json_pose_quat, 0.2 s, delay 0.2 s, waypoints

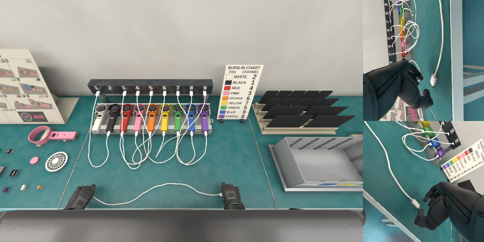R 202 -183 24, 1 -21 -98, 100 3 0, 11, tips 14 23 90, 14 56 91, 5 37 63, -8 34 55, -18 33 50. L 209 403 28, 34 58 -73, -87 50 -1, 15, tips 14 -20 90, 14 -59 91, 6 -37 62, -8 -34 55, -18 -33 50. Base. Head 0 56. Camera 120 0 695, 56 0 -83, 0 -100 0
{"right": {"position": [0.202, -0.183, 0.024], "rotation": [0.074, 0.693, 0.714, -0.073], "gripper": 0.011, "thumb": [0.014, 0.023, 0.090], "index": [0.014, 0.056, 0.091], "middle": [0.005, 0.037, 0.063], "ring": [-0.008, 0.034, 0.055], "little": [-0.018, 0.033, 0.050]}, "left": {"position": [0.209, 0.403, 0.028], "rotation": [0.317, -0.468, 0.805, 0.179], "gripper": 0.015, "thumb": [0.014, -0.020, 0.090], "index": [0.014, -0.059, 0.091], "middle": [0.006, -0.037, 0.062], "ring": [-0.008, -0.034, 0.055], "little": [-0.018, -0.033, 0.050]}, "base": [0.000, 0.000, 0.000], "head": [0.000, 0.976]}

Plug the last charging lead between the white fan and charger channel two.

{"right": {"position": [0.204, -0.183, 0.021], "rotation": [0.075, 0.690, 0.716, -0.074], "middle": [0.005, 0.036, 0.063], "little": [-0.018, 0.033, 0.049]}, "left": {"position": [0.211, 0.400, 0.025], "rotation": [0.318, -0.465, 0.807, 0.179], "index": [0.015, -0.058, 0.091]}}
